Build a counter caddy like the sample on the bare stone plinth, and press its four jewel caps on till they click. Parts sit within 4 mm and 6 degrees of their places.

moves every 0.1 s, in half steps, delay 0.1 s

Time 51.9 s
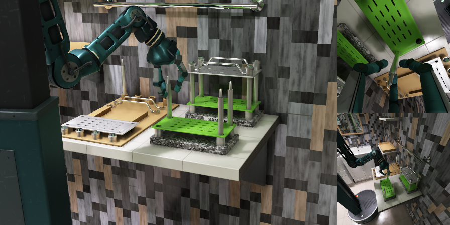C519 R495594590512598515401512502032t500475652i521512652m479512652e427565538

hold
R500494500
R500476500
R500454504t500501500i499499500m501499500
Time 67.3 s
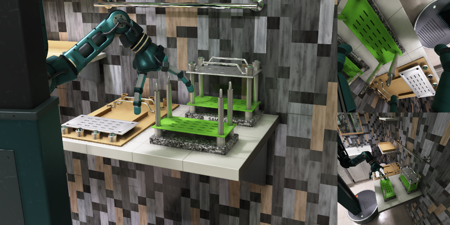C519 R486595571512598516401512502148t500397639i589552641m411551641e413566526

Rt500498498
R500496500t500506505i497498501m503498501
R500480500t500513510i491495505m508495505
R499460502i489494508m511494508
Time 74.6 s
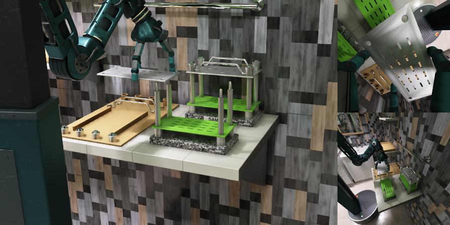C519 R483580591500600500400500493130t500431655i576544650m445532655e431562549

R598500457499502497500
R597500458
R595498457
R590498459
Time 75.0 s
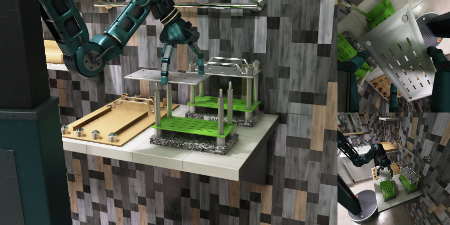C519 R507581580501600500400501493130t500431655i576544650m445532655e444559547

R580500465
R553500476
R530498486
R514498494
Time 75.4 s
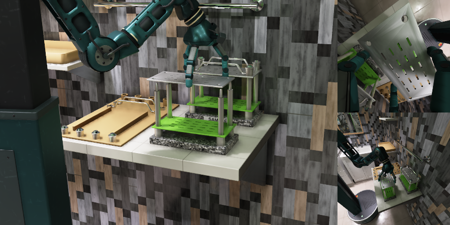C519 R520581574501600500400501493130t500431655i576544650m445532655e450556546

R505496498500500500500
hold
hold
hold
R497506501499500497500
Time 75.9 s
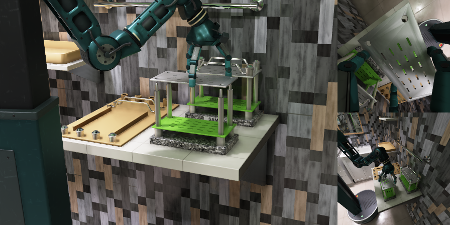C519 R521581574501600500400501493130t500431655i576544650m445532655e452556546

R497514501500500496500
R498522499
R498524499
R500524500
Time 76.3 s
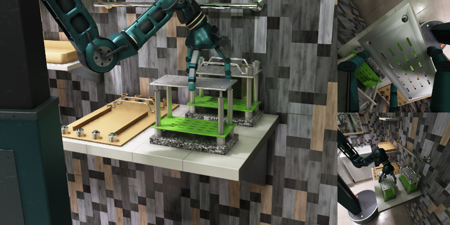C519 R521584574503600500400503493130t500431655i576544650m445532655e450557545

R500520500
R500512500
hold
hold
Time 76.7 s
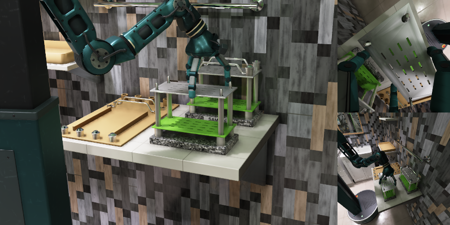C519 R521589574503600500400503493130t500431655i576544650m445532655e448558544

R498498499
R498500499t500510501
Rt500503501i474485507m507496501
Rt500491499i489494505m491505500
Rt500483496i499499501m481511496
Rt500482495i500500501m480512495
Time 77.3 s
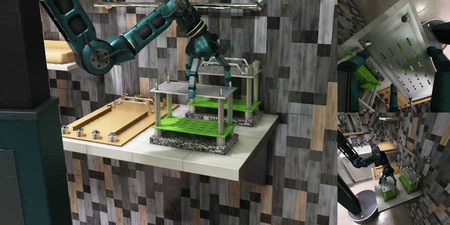C519 R521589574503600500400503493133t500429655i576544650m443533656e448558544

Rt500486494m483510493
Rt500495498m492504497
Rt500500499m499501499
Rt500502501m502499501
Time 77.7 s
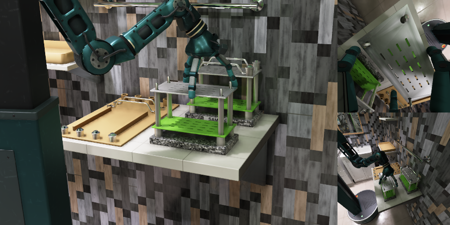C519 R521588574503600500400503493148t500410650i577544651m422545650e448558544

hold
Rt500501501
hold
Ri499499500
R499500497
hold
R497500496
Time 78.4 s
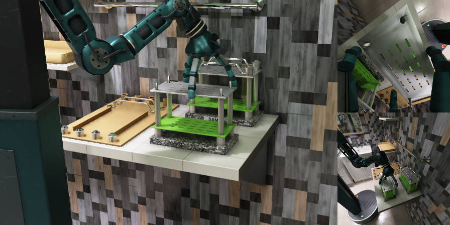C519 R521589574503600500400503493148t500413651i576544651m424544651e448558544

R498500495t500498499i502501499m499501499
hold
hold
hold
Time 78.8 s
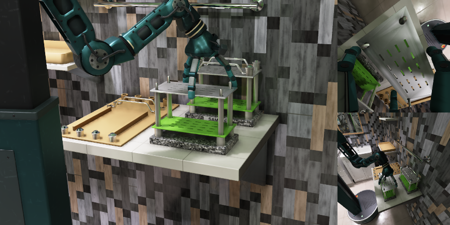C519 R520589573503600500400503493148t500411650i577544650m424544650e448558544

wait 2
R500492500
R500484500t500506503i498499502m502499502
R500470500t500511503i493496503m507496503
R497456501t500514502i489494502m511494502
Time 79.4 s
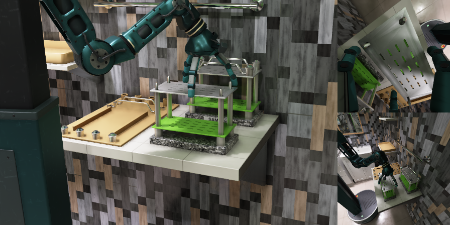C519 R520586573503600500400503493148t500414651i577544650m424544651e449557544

R489450508t500509500i489493501m511494501
R477454517t500503499i490494500m509495500
R461474527503500499500i490494500m510494500
R451490533t500505500i489494500m510494500
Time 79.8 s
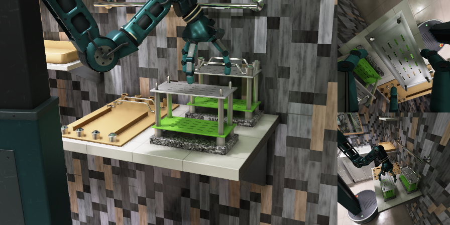C519 R518577575503600500400503493133t500425652i564537652m436537652e450556547

R446500535503500499500t500508500i489494500m510494500
R446500537504500500500t500510500i489494500m510494500
R447500535t500509500i489494500m511494500
R447500535503500499500t500508500i489494500m511494500
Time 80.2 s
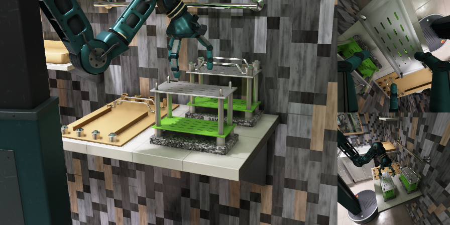C519 R505576584504600503400504494106t500434652i550529652m449529652e443559549

R446500537503500499500t500508500i489494500m510494500
R446500537504500500500t500509500i490494500m510494500
R448502538t500509500i490494500m510494500
R448504538503500499500t500510500i490494500m510494500
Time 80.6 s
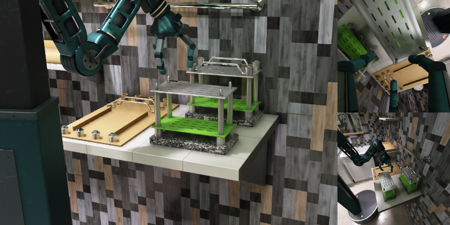C519 R495576591505600505400505494083t500443652i539523652m460523652e438560550

R450506539503500499500t500511500i490494500m510494500
R453510541504498500500t500512500i490494500m511494500
R457516543t500512500i490494500m510494500
R458520546503500499500t500512500i491495500m510494500
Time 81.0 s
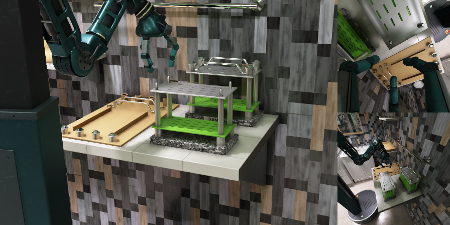C519 R484577600506600508400506493056t500456652i528516652m471517653e433561551

R460522546504500500500t500512500i496497500m505497500
R464526547504500500500t500512500i496498500m504498500
R469530545504500500500t500512500m502499500
R471532546t500502499i493496498m507496498
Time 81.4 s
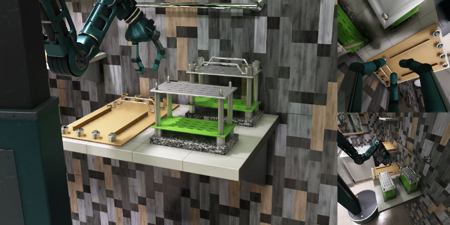C519 R475582610506599510400507493034t500471652i520512652m480512653e429561553

R476536546504500497500t500501500i499500500m501499500
R479538548504498497500t500502499i498499499m502499499
R479540548504498500500t500510497i492496496m508495496
R482540547504500500500t500501501i502501501m498501501
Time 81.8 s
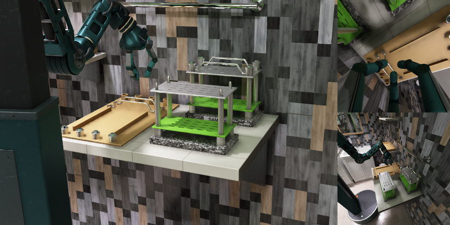C519 R470590621507599512401508493026t500476652i517510652m483510652e426560556

R483540545505500498500t500500501i499500500m501499500
R481540544i506503502m494503502
R481540544503500499500i503502501
R483540545504500500500
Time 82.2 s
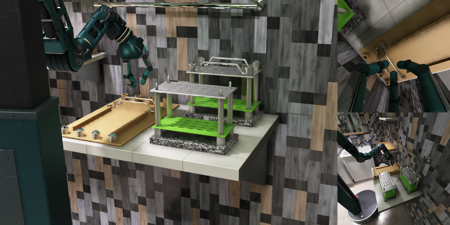C519 R466600632508599515401509493023t500479652i516509652m484509652e425558561

R484538543504500500500
R484534539503500499500
R486528531504500497500
R490522524
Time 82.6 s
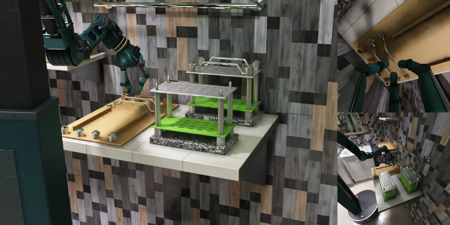C519 R462609642508598517401510493026t500479652i518510652m481511652e424556567

R493512517
R497506510
R498504504
hold
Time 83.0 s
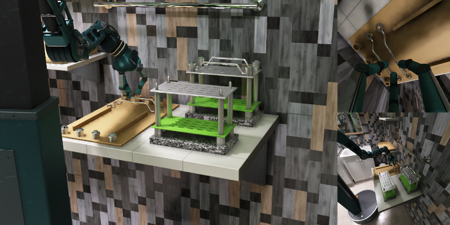C519 R461611645509598518401510493026t500479652i518510652m481511652e424555569

hold
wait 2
R502514501
R503530504
R504538505
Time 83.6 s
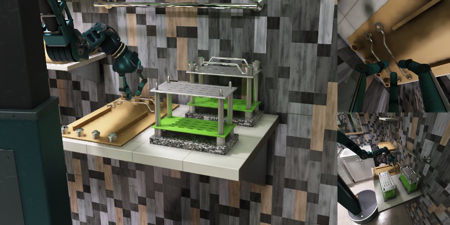C519 R461614645509598518401510493026t500479652i518510652m481511652e424555569

R503542504502500501500
R501536503
R500524500
R500512500
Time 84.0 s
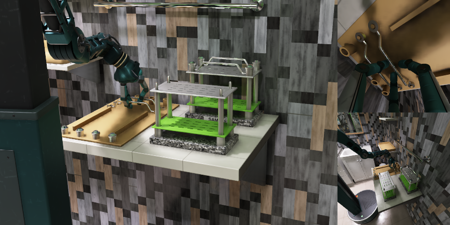C519 R462622646509598519401510493026t500479652i518510652m481511652e425554571

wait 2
Rt500502500i498499500m502499500
Rt500504500i496498500m504498500
Rt500504500
Rt500504500i496498500m504498500
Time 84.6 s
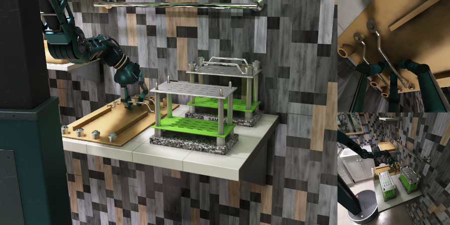C519 R462623646509598519401510493021t500481652i516509652m484510652e425553571

Rt500504500i496498500m504498500
Rt500504500i496498500m504498500
Rt500504500i496498500m504498500
Rt500504500i496498500m504498500
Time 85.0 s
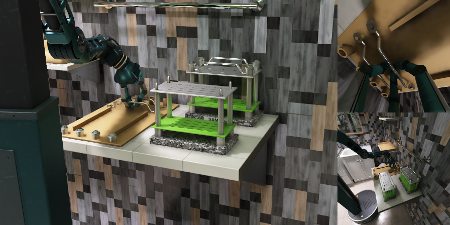C519 R461623646509598519401510493010t500487652i511507652m488507652e425553571

Rt500504500i496498500m504498500
Rt500504500i496497500m504498500
Rt500504500i495497500m504497500
Rt500504500m504497500
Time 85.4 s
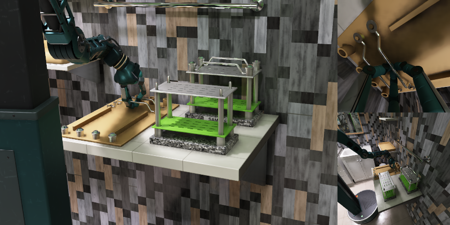C519 R461623646509598519401510493001t500491652i507504653m492505653e425553571

Rt500505500m504498500
Rt500504498i494496497m506497497
Rt500505497i492496496m507496496
Rt500505497m507496496
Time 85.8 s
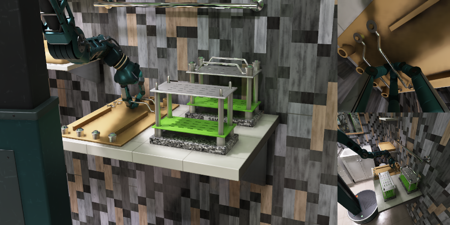C519 R462623646509598519401510493000t500492653i507504654m493504654e425553571

hold
R500498500
R500490500
R500478500
R500460500t500507497i491495495m508495495
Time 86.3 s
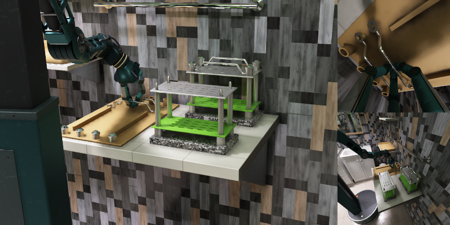C519 R461620646509598519401510493000t500492653i506504654m493504653e425554571

R499442493t500508496i489494494m510494494
R495426475t500507497i490494495m509495495
R492416455t500508496i489494493m510494494
R491414443t500509496i488493493m511493493
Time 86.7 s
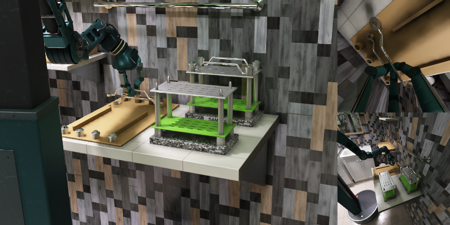C519 R461607642509598519401510493000t500493653i506504654m493504653e424556567

R491414441t500510495i486492491m513493492
R491414441t500511494i485492490m514492491
R492414442t500512494i484491490m516491490
R503418438i483490489
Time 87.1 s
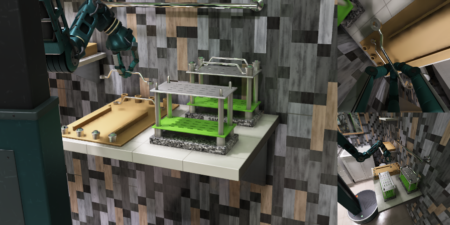C519 R458588629509598520401510493000t500493653i506503653m494504653e422560559

R517426434
R543446432t500512493
R567468434
R582488439
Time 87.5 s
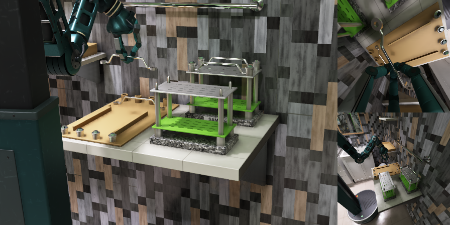C519 R466574613508598519401510493000t500494653i506503653m494504653e426561554

R589500443
R590504446
R590504446
R590502446
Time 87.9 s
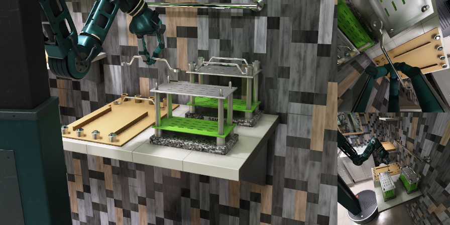C519 R483574602508598519401509493000t500494653i506503653m494504653e430562550

R590502446
R590504446
R587504447
R581502450
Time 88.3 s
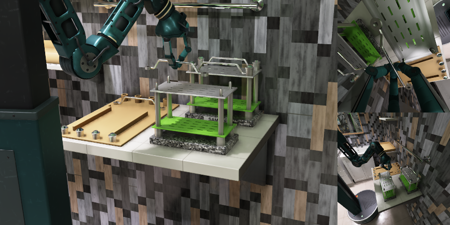C519 R506575588508598519401509493000t500494653i506503653m494504653e441560545

R571500456
R551500468
R530500482
R513500493
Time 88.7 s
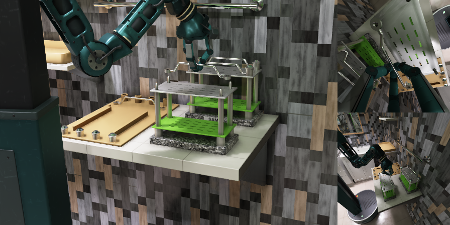C519 R517575581508598519401509493000t500494653i506503653m494504653e446558544

R503500499
hold
hold
hold
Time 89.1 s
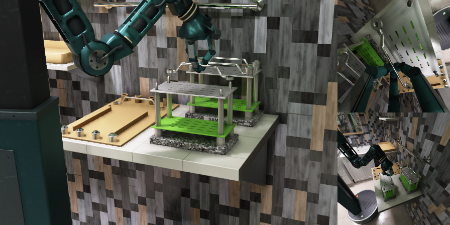C519 R518575580509598519401510493000t500494653i506503653m494504653e447558543

R501502498500488500500
R499508497500480500500
R499512497500486500500
R498516499
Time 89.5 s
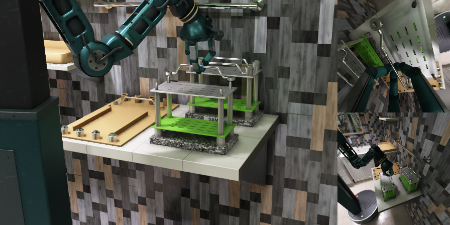C519 R518577580507598520402510485000t500494653i506503653m494504653e447558542

R499520502
R499522502
R500520500
R498518499
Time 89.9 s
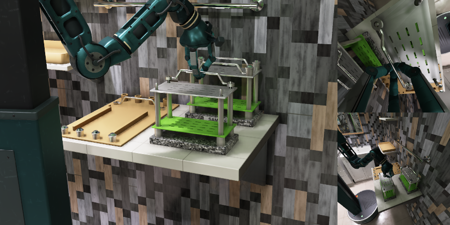C519 R518581580507598520402510484000t500494653i506503653m494504653e445559541

R500510500
R500504500
Ri484491489
Rt500510495i486492491m514492491
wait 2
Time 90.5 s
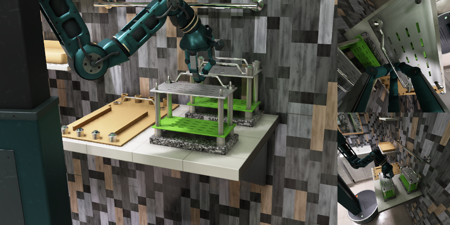C519 R518583580507598520402510484000t500493653i506503654m494504653e444560541

Rt500508495i488493492m512493492
Rt500499498i498499496m502499496
Rt500489500i509505499m492505499
Rt500486500i512507499m488507500
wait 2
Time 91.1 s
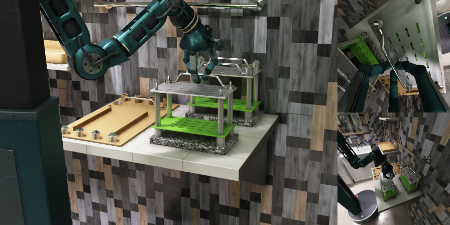C519 R518583580507598520402510484017t500482652i514508652m486508652e444560541

hold
hold
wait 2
R498482499
R496466500
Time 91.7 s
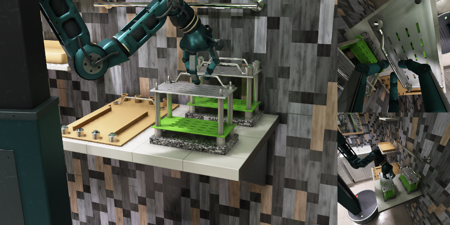C519 R518583580507598520402510484026t500478652i518510652m482511653e444560541

R477456510
R453456525
R429472540500502500500
R416492548
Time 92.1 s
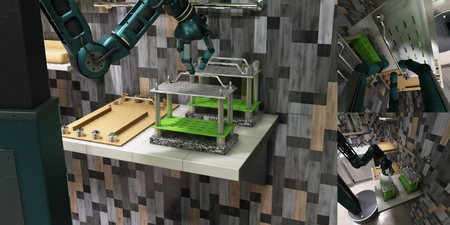C519 R513574583507598520402510484026t500478652i518510652m482511653e445559543

R412498551499502502500
R413500553499504502500
R415506557
R423514561500502500500
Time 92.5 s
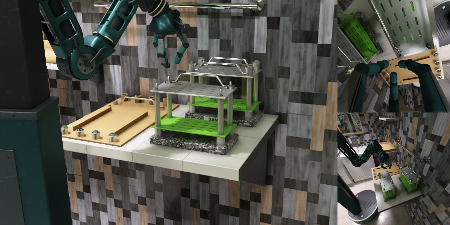C519 R491573596508598519401510486026t500478652i518510652m482511653e433562547

R430524567
R439532572502502501500
R451540576502504501500
R462548580
